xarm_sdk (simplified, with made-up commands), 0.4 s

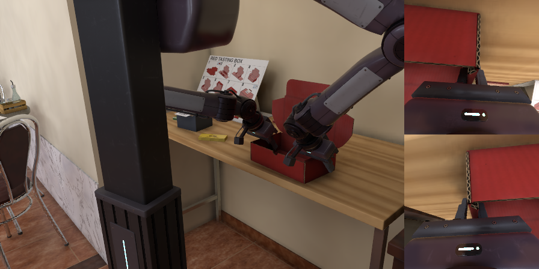R 398 -259 29, 58 -20 -79, 32 95 -1, 19. L 475 -44 29, 59 -20 -78, 32 95 0, 16. Base. Camera -561 -536 481, 75 58 -33, 59 -80 -6
right.set_servo_cartesian([398.1, -258.7, 28.7, -179.6, 37.8, 161.8])
right.set_gripper_position(150)
left.set_servo_cartesian([475.5, -43.9, 28.9, -179.9, 38.3, 161.3])
left.set_gripper_position(121)
base.move(0.0, 0.0, 0.0)

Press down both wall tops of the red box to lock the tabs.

right.set_servo_cartesian([395.8, -263.6, 20.6, -180.0, 37.8, 162.0])
right.set_gripper_position(185)
left.set_servo_cartesian([476.8, -37.9, 19.3, -180.0, 37.9, 161.1])
left.set_gripper_position(106)
base.move(0.1, 0.1, 0.0)
